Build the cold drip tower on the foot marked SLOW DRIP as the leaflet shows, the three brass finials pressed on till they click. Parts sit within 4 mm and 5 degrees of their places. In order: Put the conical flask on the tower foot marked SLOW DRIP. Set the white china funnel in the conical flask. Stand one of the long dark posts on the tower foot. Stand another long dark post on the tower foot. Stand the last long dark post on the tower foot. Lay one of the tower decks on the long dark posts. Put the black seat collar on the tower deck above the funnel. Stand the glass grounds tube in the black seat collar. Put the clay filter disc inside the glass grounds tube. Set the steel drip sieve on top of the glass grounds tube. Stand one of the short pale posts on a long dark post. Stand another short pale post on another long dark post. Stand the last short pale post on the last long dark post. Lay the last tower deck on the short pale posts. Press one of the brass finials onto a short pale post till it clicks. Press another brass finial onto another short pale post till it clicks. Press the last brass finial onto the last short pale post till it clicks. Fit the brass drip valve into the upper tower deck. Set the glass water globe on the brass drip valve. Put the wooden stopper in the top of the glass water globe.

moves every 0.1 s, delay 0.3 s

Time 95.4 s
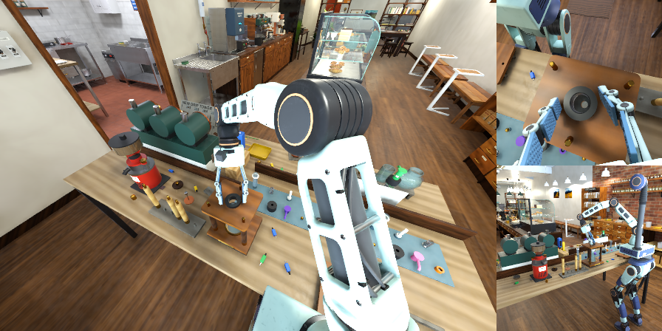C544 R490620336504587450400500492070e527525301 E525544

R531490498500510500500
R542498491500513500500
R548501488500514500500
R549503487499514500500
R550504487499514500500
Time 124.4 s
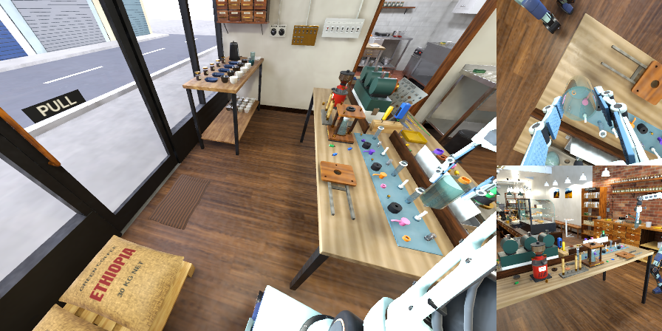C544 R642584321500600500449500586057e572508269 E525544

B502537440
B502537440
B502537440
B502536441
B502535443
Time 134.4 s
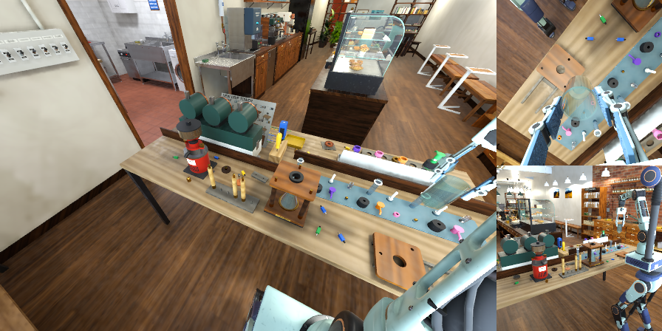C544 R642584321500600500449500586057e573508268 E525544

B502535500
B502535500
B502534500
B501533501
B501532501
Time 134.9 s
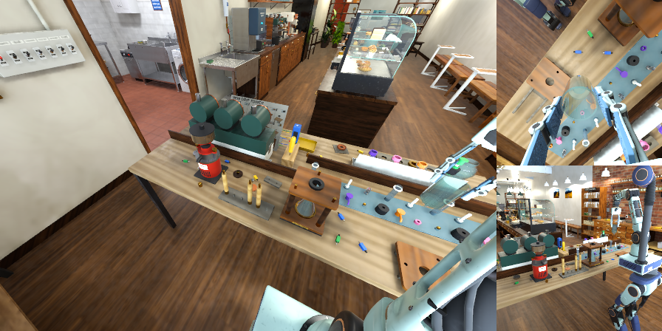C544 R642584321500600500449500586057e573508268 E525544

B502532500
B502531500
B501530500
B501529501
B501527501
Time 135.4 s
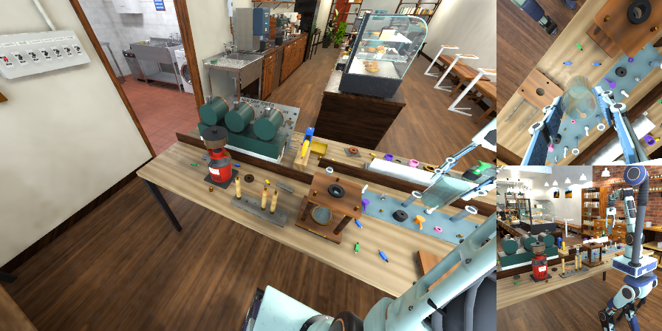C544 R642584321500600500449500586057e572508268 E525544

B502526500
B502525500
B501525500
B501524500
B501522500
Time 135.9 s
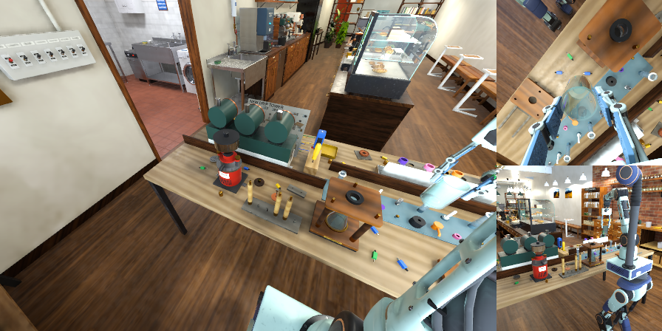C544 R642584321500600500449500586057e572508269 E525544

B501520500
B501519500
B501518501
B501517501
B500516500
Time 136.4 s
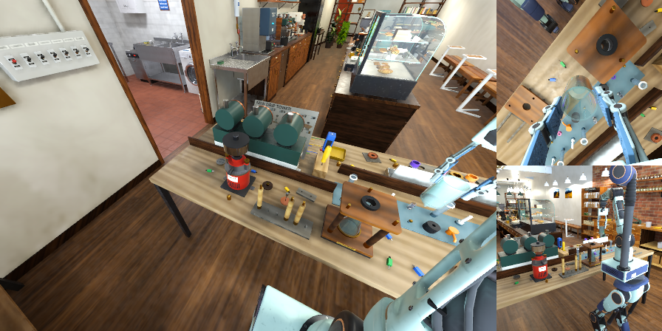C544 R642584321500600500449500586057e572508269 E525544

B500515500
B501514500
B501512500
B501510500
B500509500
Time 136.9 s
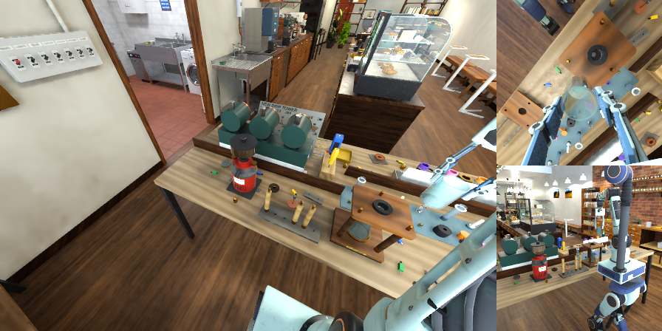C544 R642584321500600500449500586057e572508269 E525544

B500508500
B500506500
B500505500
hold
B500502500
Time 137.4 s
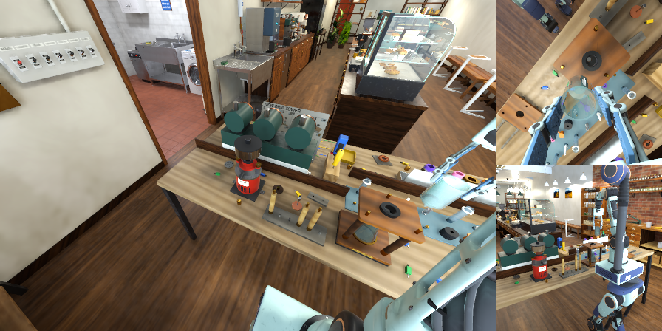C544 R642584321500600500449500586057e571508269 E525544

hold
hold
hold
hold
E491500
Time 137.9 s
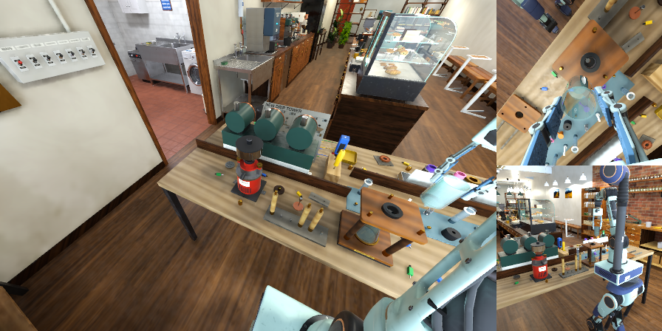C544 R642584321500600500449500586057e571508269 E525544

E468500
E435501
E402502
E377502
E364502
E366502
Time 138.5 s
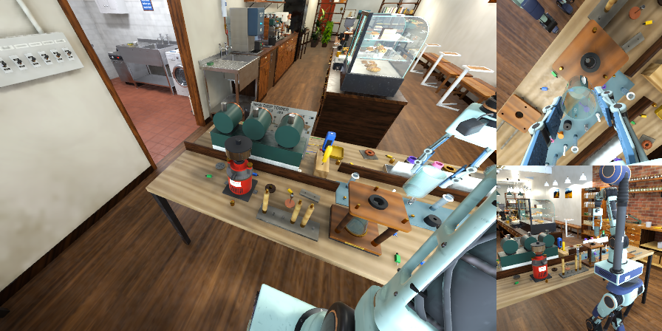C544 R631584336500600500440500580057e566508276 E519544

E382502
E410502
E445501
hold
hold
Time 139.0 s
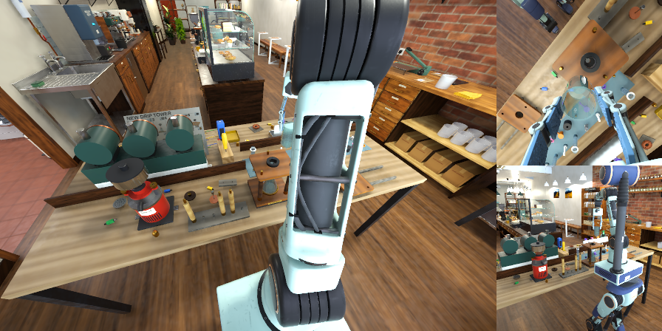C544 R535584392500600500403500524057e523507305 E479545

hold
hold
hold
hold
R494504496500498500500
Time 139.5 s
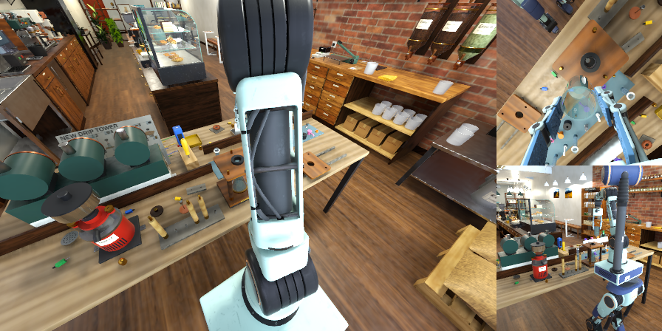C544 R504584395500600500400500505057e508507307 E468545

R488509491500495500500
R480515485500491500500
R475519482500489500500
R478517483500490500500
R485511488499493500500
R493506494
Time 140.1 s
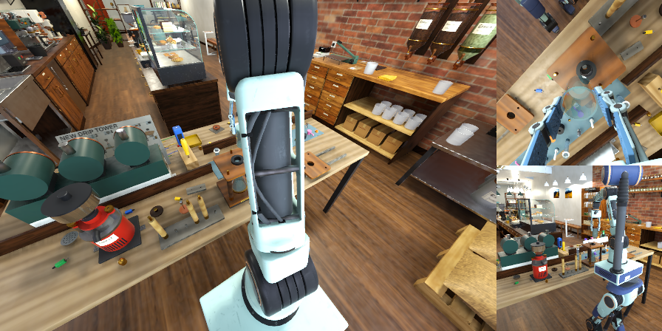C544 R497589391500600500400500495057e507506305 E468545

hold
hold
hold
R501500500
R501502499
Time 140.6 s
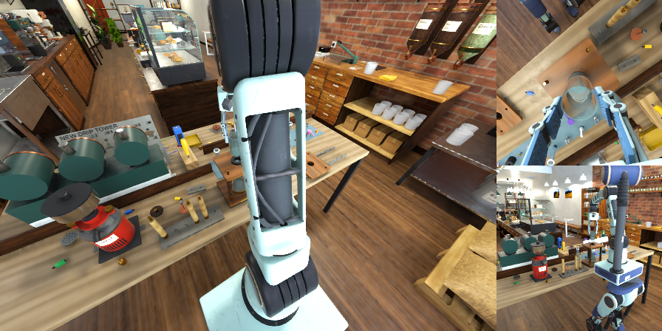C544 R492594386500600500401500486057e507505302 E468545

R501504499
R501505499
R501505499
R500505500
R500505500
R500505500
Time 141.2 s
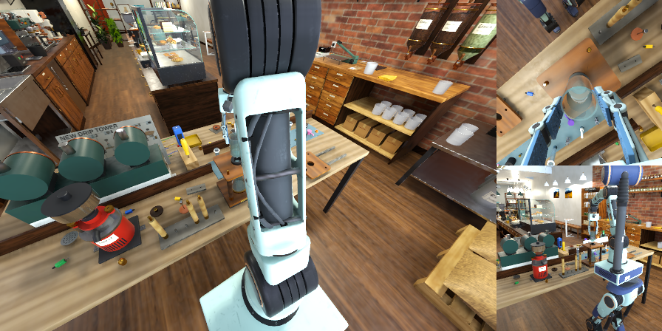C544 R492595386500600500401500486057e507505302 E468545

R500505500
R500505500
R500505500
R500504500
R500504500
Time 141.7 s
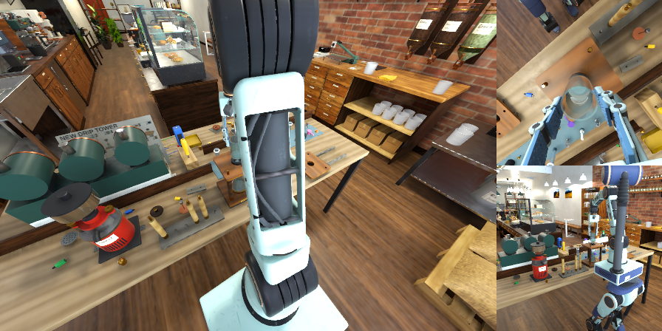C544 R492598386500600500401500487057e506505302 E468545

R500505500
R500505499
R500505499
R500505500
R500505500
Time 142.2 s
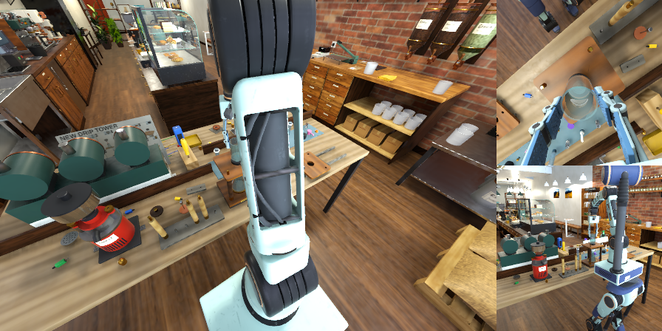C544 R492601386500600500401500487057e506506303 E468545

R500504500
hold
hold
R500501500500500500513
hold
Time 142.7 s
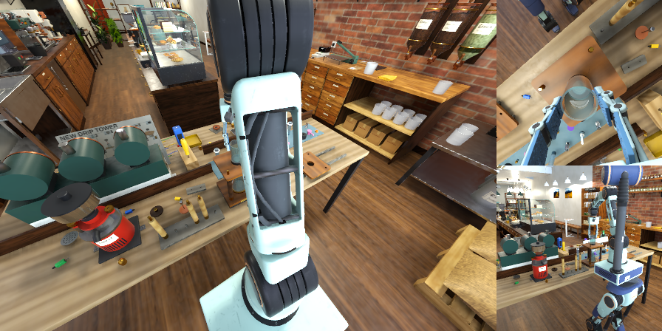C544 R492604386500600500401500487057e506506304 E468545

hold
hold
R500499500
R500493500
R499484500500500500462
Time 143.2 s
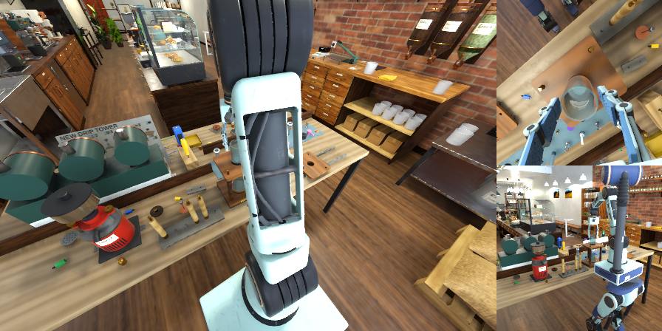C544 R492604386500600500401500487070e506506304 E468545

R498475500
R496472499
R493476499
R490484498
R484491497
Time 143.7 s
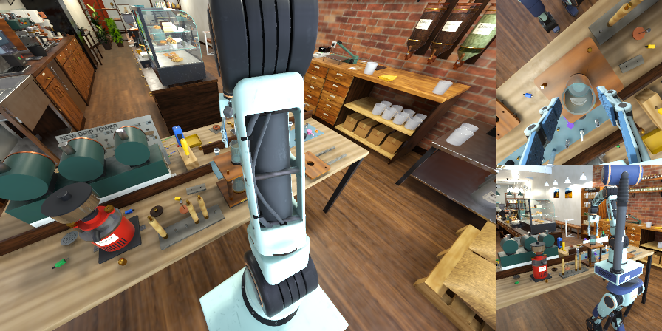C544 R492598386500600500401500487061e506505302 E468545

R478495496
R477499495
R479502495
R476504494
R472506493
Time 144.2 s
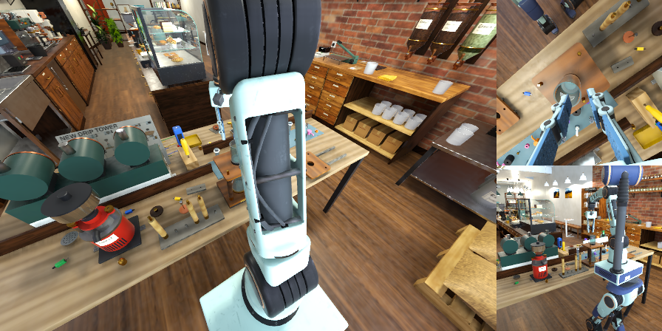C544 R484589385500600500401500486032e505505300 E468545

R475506493
R481506494
R476509491
R470512488
R472512488
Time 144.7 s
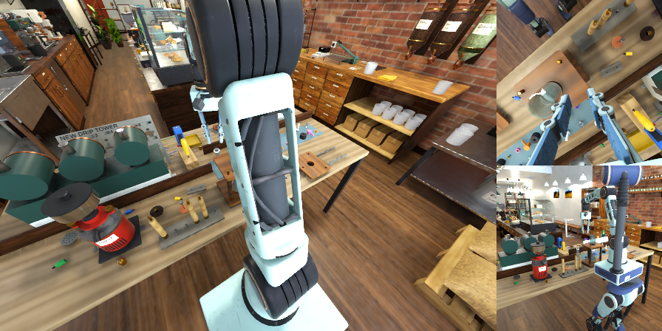C544 R471591381500600500401500487032e502505300 E468545

R479510491
R481510491
R479511489
R475515487
R473519485
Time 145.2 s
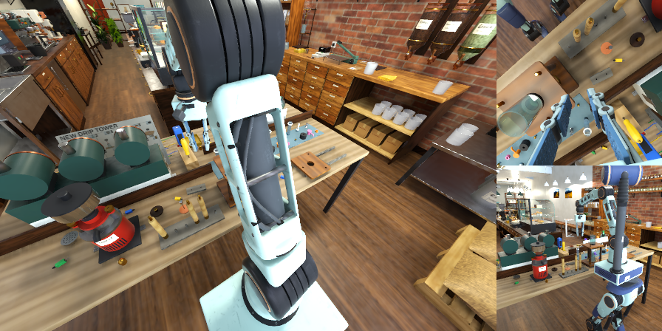C544 R458597376501600500401501487032e498506300 E468545

R478517487
R483513490
R483515489
R480521487
R480524486
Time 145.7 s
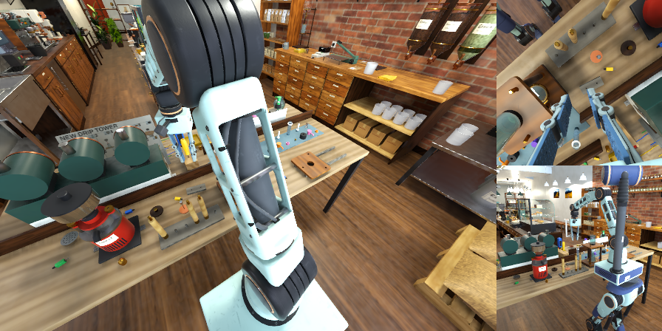C544 R445605369501600500401501487032e493508300 E468545

R482523487
R486519490
R489518492
R489526492
R488537490
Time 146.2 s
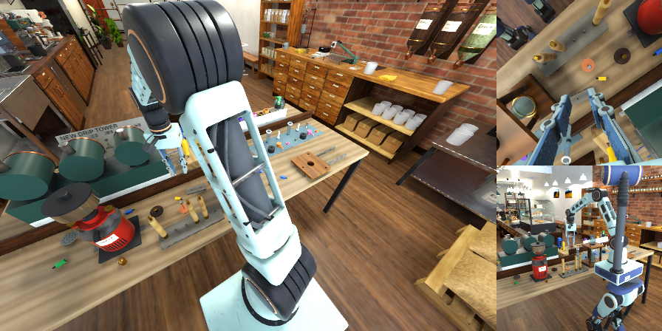C544 R435616362501600500401501487032e487510302 E468545

R488544490
R490544492
R493535494
R495523496
R498511498
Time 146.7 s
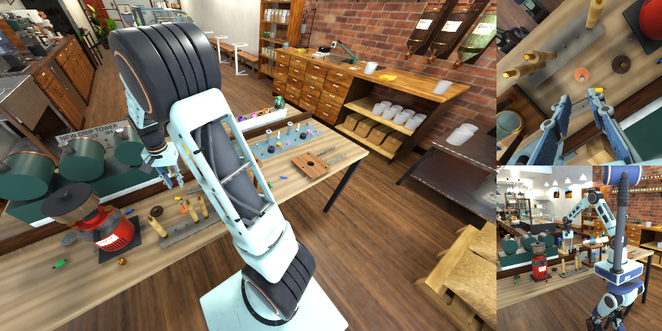C544 R429633357501600500401501487032e480515305 E468545

hold
hold
hold
hold
R501508500
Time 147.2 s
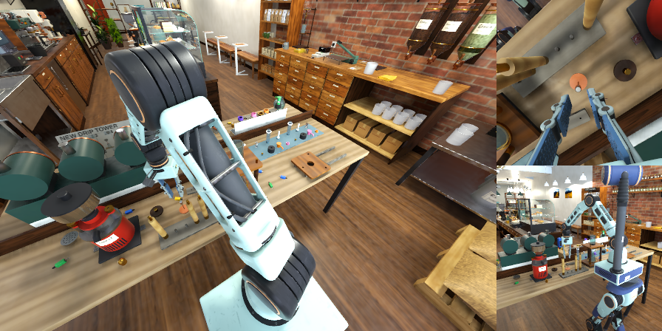C544 R426644355500600500401500486032e475519307 E468545

R502517500
R502525500
R501528501
R501525500
R501518500
R500508500
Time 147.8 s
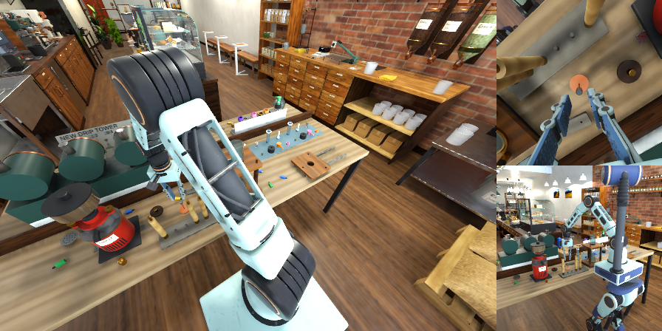C544 R427651355500600500401500486032e473521310 E468545

hold
hold
R500500500500500501468
hold
hold
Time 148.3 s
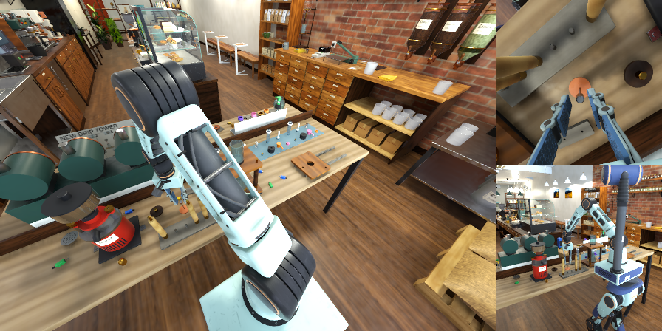C544 R427659355500600500401500486032e470525313 E468545

hold
hold
hold
R500499500
R500494500
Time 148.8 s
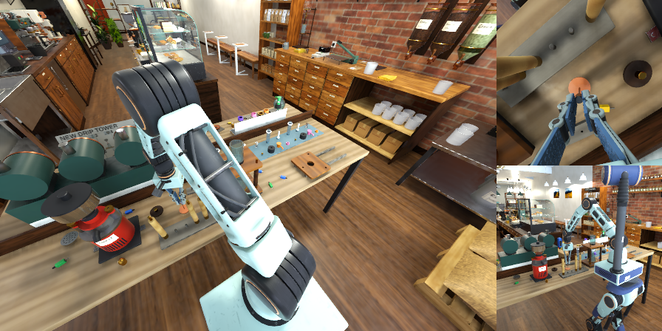C544 R427659355499600500401499486013e471525313 E468545

R500488500
R500486500
R500486500
R500491500
hold
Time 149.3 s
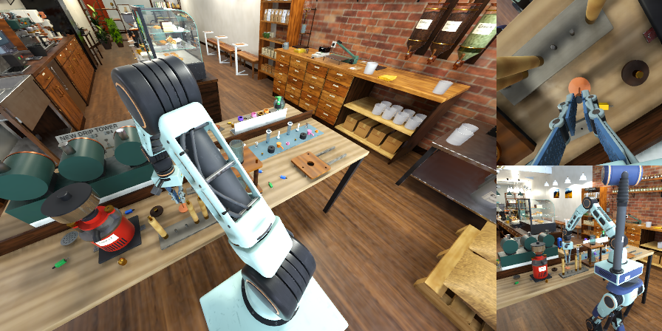C544 R427656355499600500401499486012e472524312 E468545

hold
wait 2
R505493500
R511484502
R519473504
R525464505
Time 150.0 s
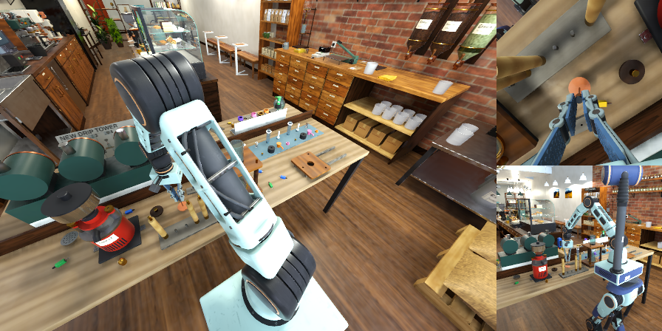C544 R427653355499600500401499486012e473522310 E468545

R528458505500500499500
R530456505
R531456505
R531455506
R531455506
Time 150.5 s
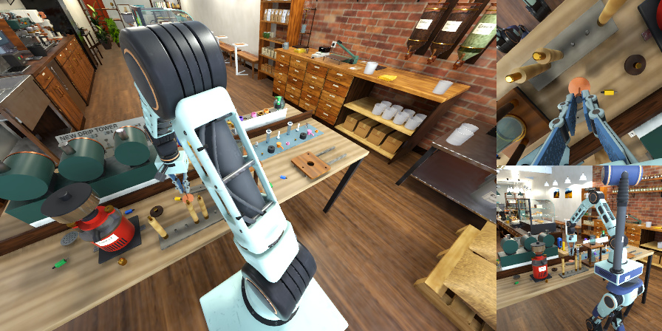C544 R438637357499600500401499486012e484513305 E468545

R530456506
R529456506
R530456507
R531457508
R532457510
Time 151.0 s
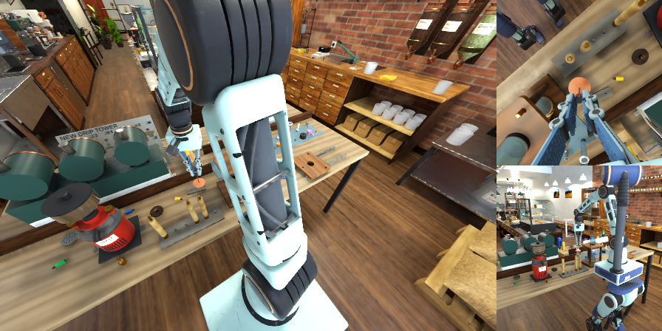C544 R455612360499600500401499486012e500504294 E468545

R533459512500500499500
R533462515
R535466521
R535472527
R531487533
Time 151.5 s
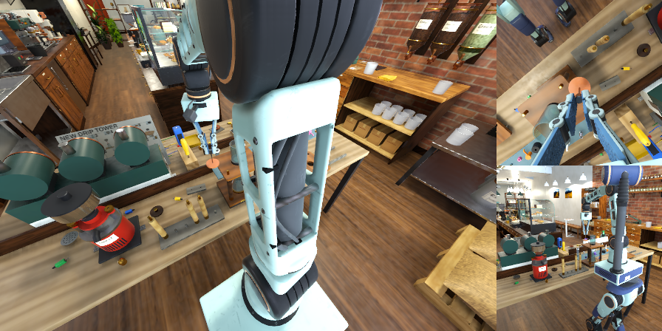C544 R472588365500600500401500486012e509501287 E468545

R526499536
R517507530
R509509520
R503506509
hold
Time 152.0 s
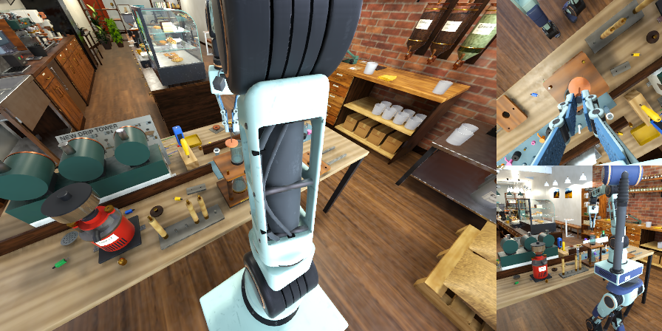C544 R490577380500600499401500486012e509503295 E468545

hold
hold
hold
R500502500
R500504500
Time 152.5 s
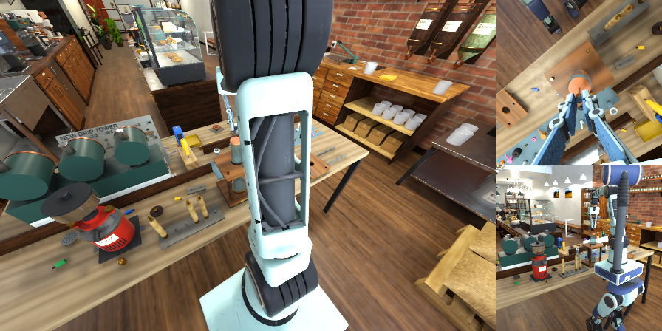C544 R492579386500600500401500486012e508504299 E468545

R500505501
R499505501
R499505500
R500505500
R500505500
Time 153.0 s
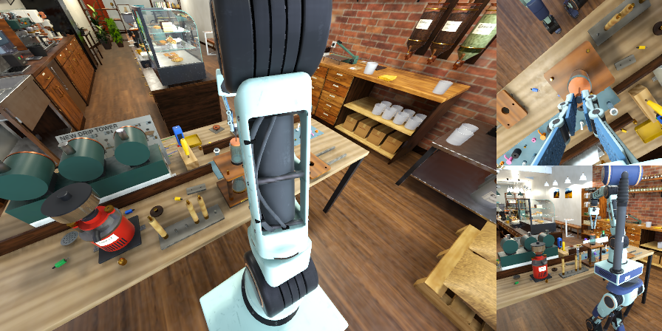C544 R492581386500600500401500486012e508504299 E468545

R500506500
R500506500
R500505500
R500505500
R500505500
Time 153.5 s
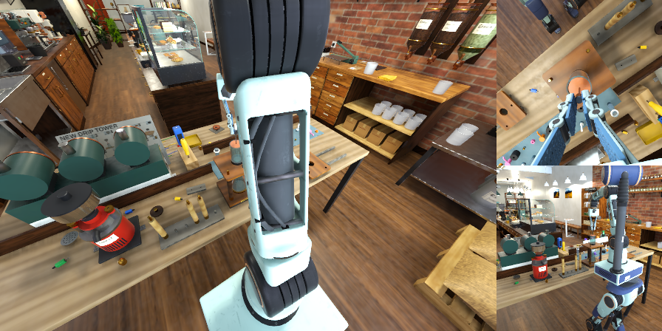C544 R492584386500600500401500486012e507504300 E468545

R500505500
R500505500
R500505500
R500505500
R500505500
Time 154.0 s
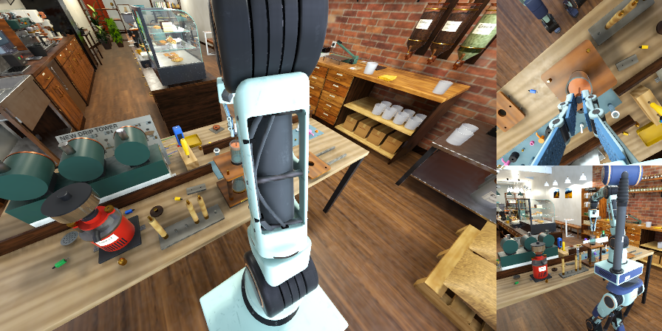C544 R492587386500600500401500486012e507504300 E468545

R500505500
R500505500
R500505500
R500505500
R500505500
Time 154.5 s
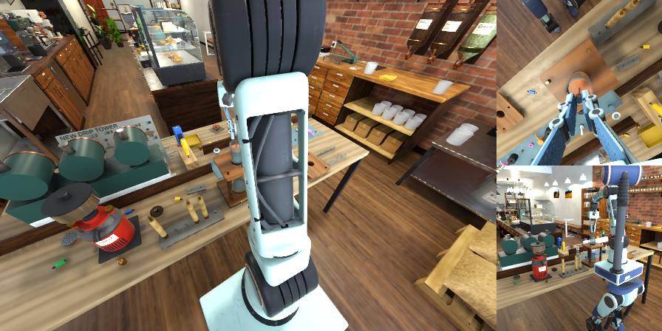C544 R492590386500600500401500486012e507505300 E468545

R500505500
R500506500
R500506500
R500505500
R500504500
